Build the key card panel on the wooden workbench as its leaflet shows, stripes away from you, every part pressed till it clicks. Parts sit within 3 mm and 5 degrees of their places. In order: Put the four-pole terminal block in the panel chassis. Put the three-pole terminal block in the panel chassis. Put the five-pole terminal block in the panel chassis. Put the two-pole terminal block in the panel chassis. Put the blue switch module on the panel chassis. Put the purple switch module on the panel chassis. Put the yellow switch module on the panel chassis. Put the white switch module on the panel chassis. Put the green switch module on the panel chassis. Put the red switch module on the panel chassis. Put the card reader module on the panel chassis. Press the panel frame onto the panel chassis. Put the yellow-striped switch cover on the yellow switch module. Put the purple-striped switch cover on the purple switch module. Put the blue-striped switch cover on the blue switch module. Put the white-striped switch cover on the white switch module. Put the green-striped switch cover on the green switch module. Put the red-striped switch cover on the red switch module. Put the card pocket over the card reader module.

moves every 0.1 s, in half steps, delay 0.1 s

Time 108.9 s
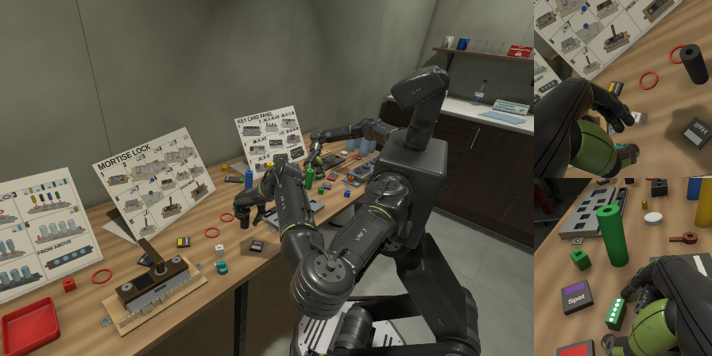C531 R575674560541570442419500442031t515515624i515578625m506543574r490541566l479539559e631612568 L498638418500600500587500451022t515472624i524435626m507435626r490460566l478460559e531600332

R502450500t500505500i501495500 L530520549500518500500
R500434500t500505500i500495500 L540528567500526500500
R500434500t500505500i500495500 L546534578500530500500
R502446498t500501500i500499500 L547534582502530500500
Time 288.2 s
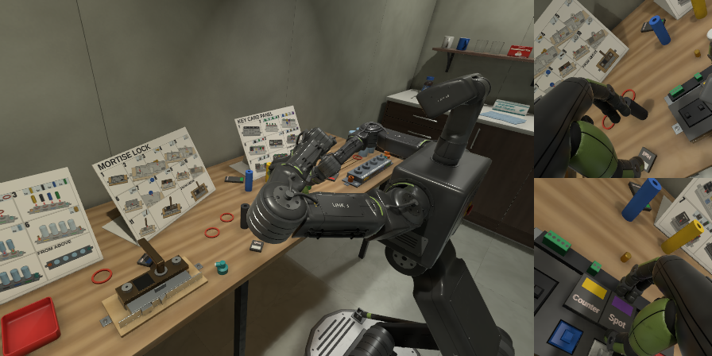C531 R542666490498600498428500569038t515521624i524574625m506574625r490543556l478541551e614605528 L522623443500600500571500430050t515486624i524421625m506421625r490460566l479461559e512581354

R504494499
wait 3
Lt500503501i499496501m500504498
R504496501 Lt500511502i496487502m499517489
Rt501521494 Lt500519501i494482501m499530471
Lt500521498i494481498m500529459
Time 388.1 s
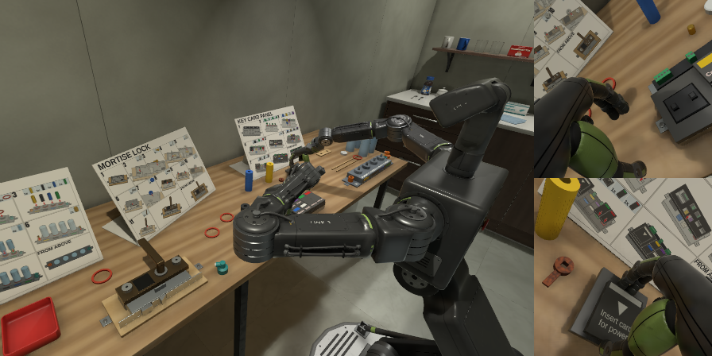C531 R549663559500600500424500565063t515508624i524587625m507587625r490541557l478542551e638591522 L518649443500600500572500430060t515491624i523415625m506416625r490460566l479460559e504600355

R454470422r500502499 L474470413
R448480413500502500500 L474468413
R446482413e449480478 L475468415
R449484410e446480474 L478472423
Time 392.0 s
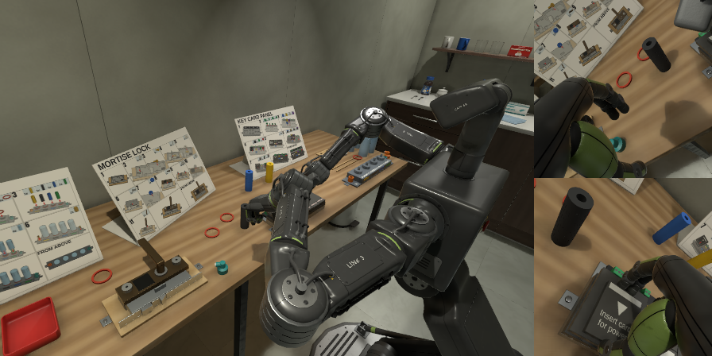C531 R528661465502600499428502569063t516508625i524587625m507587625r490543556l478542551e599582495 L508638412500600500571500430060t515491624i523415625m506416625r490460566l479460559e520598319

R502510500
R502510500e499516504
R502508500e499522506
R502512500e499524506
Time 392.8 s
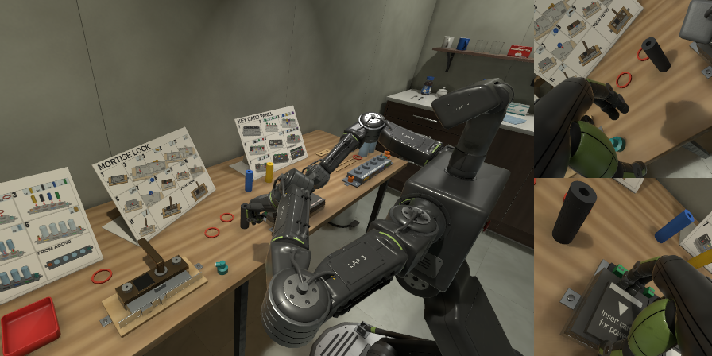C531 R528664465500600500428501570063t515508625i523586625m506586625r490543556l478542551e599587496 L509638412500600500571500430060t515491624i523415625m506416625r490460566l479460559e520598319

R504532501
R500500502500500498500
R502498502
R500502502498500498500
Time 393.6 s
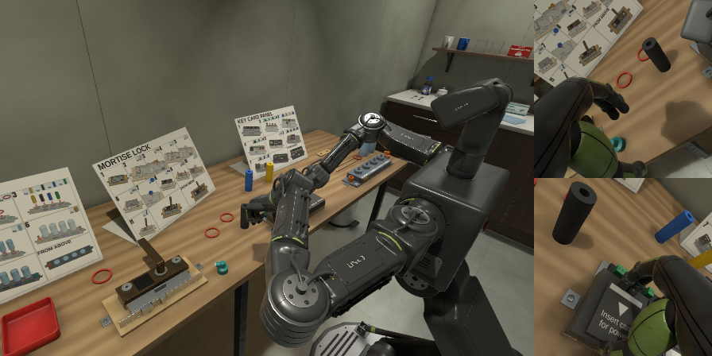C531 R528663465501600499428501569063t515507625i523586626m506586625r490543556l478542551e599587497 L508638412500600500571500430060t515491624i523415625m506416625r490460566l479460559e519598319

R504494499
Rt500524497
hold
L504498499
hold
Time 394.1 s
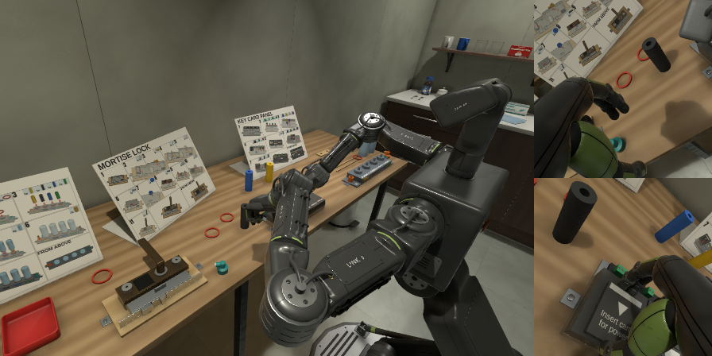C531 R528663465501600499428502569063t515508625i523587626m506587625r490543556l478542551e599586496 L508638412500600500571500430060t515491624i523415625m506416625r490460566l479460559e519598319

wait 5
Rt500512499i500495500m500494499
Rt500499500i500499500m500499500
Rt500498500i500502500m500502500
Rt500496500i500504500m500504500
Rt500497500i500504500m500504500
Rt500496500
Rt500498500i500501500r500499502l500500503
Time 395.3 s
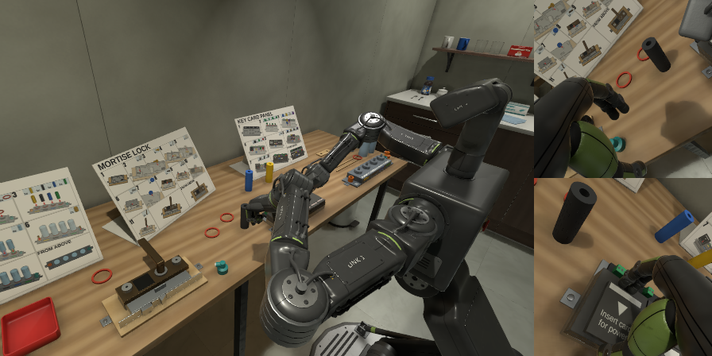C531 R528663465502600499428502569073t515503624i523591626m506591625r490543556l478542551e600586496 L508638412500600500571500430060t515491624i523415625m506416625r490460566l479460559e520598319

Rr500498506l500499504
R502488502r500498504l501497504
R504472499r500498506l501498504
R511458504r500499505l500500503
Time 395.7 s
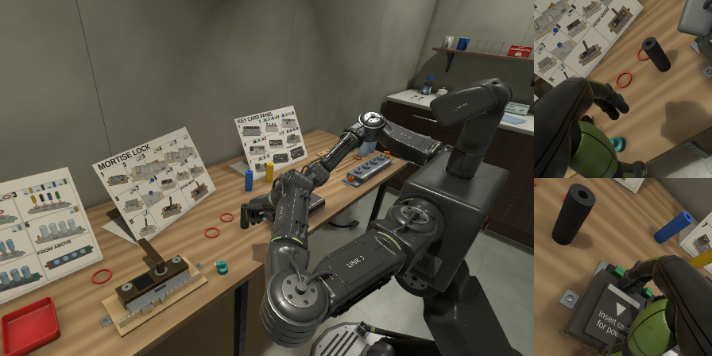C531 R528660465502600499428502569074t515502624i523592626m506592625r490541561l479539556e600585497 L508638412500600500571500430060t515491624i523415625m506416625r490460566l479460559e520598319

R523448512l500500503
R544446524e540458529
R569452537r500500501e559456541
R582456545l501500501e573464550
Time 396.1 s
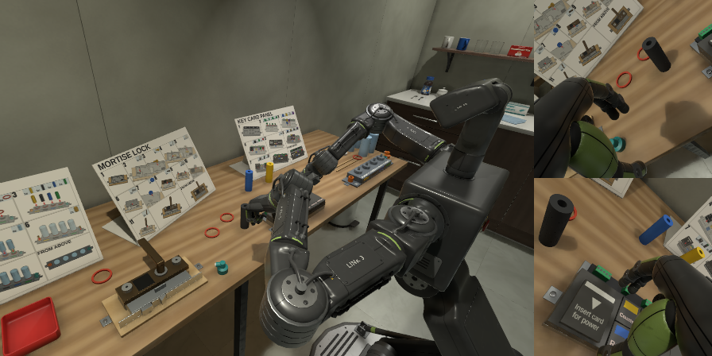C531 R537650470501600499428501569074t515502624i523592626m506592625r490540565l478539559e609577503 L508638412500600500571500430060t515491624i523415625m506416625r490460566l479460559e520598319

R585458548e581470549
R587460548e589472545
R587464546e592478541
R587462548e602482539
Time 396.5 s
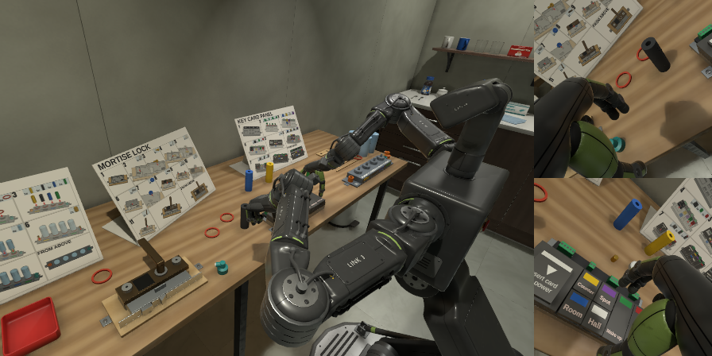C531 R556641480501600500428501569074t515502624i523592626m506592625r490540566l479539559e629571513 L508638412500600500571500430060t515491624i523415625m506416625r490460566l479460559e520598319

R585462548e607488533
R587462548500500500500e613492526
R587462548e618498517
R585464548e620506510
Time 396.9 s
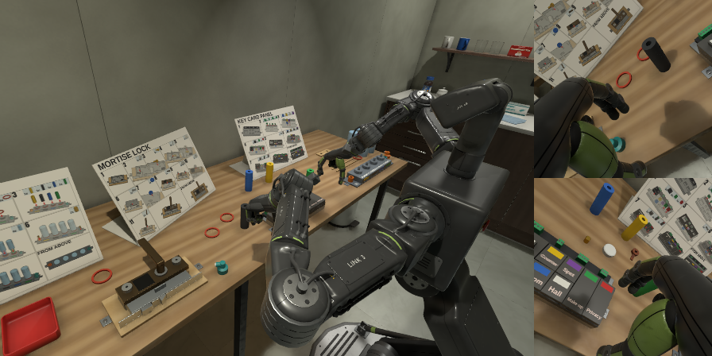C531 R575633491500600500428500569074t515502624i523592626m506592625r490540566l479539559e655569519 L508638412500600500571500430060t515491624i523415625m506416625r490460566l479460559e520598319

R585464546e624516506
R582464545500500500500e620524496
R573468540
R562474534
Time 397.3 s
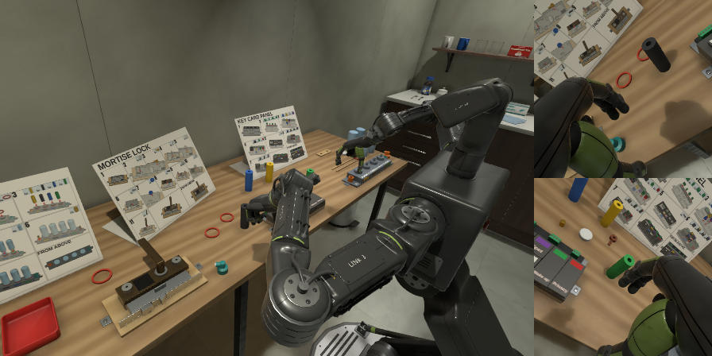C531 R593626501500600500428500569074t515502624i523592626m506592625r490540566l479539559e680574518 L508638412500600500571500430060t515491624i523415625m506416625r490460566l479460559e520598319

R544480526
R526488515
R511494506500500500500
hold
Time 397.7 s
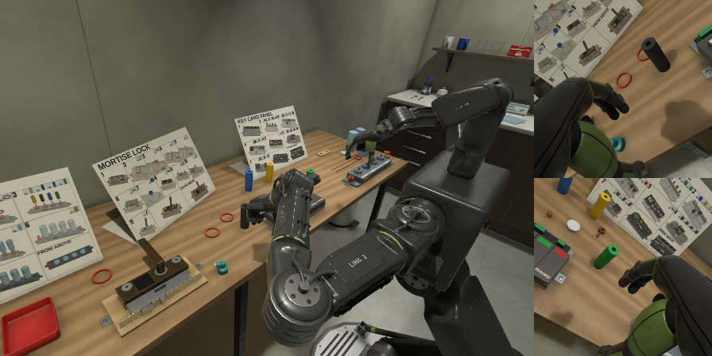C531 R599623505500600500428500569074t515502624i523592626m506592625r490540566l479539559e689579516 L509638412500600500571500430060t515491624i523415625m506416625r490460566l479460559e520598319

hold
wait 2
R500500500
R498500500
hold
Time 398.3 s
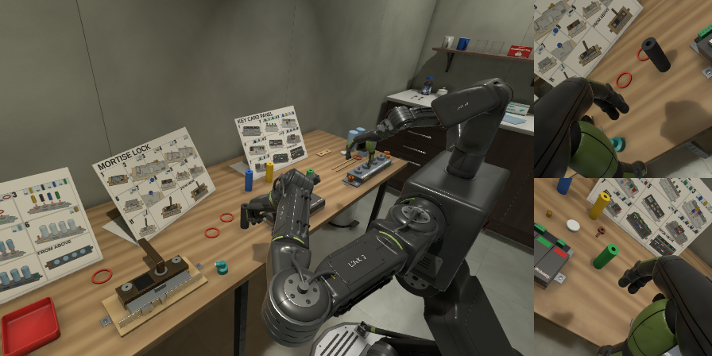C531 R599623505500600500428500569074t515502624i523592626m506592625r490540566l479539559e689579516 L508638412500600500571500430060t515491624i523415625m506416625r490460566l479460559e520598319

hold
hold
hold
hold
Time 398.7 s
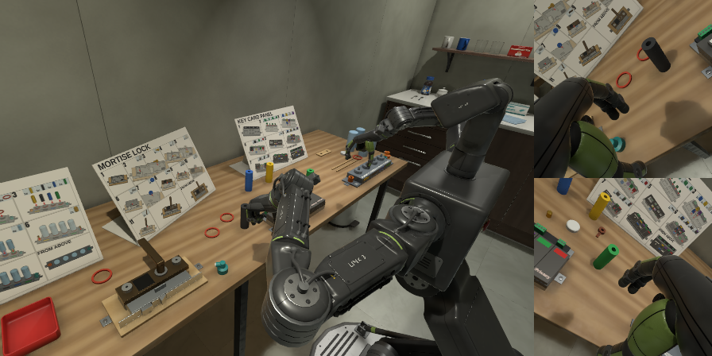C531 R599623505500600500428500569074t515502624i523592626m506592625r490540566l479539559e689578516 L508638412500600500571500430060t515491624i523415625m506416625r490460566l479460559e520598319

hold
hold
hold
hold
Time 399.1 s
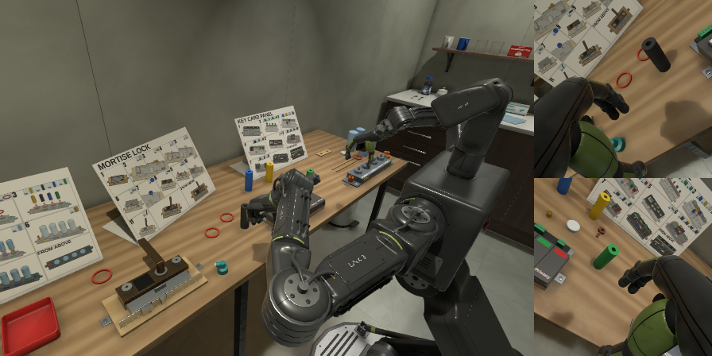C531 R599623505500600500428500569074t515502624i523592626m506592625r490540566l479539559e689578516 L508638412500600500571500430060t515491624i523415625m506416625r490460566l479460559e520598319

done
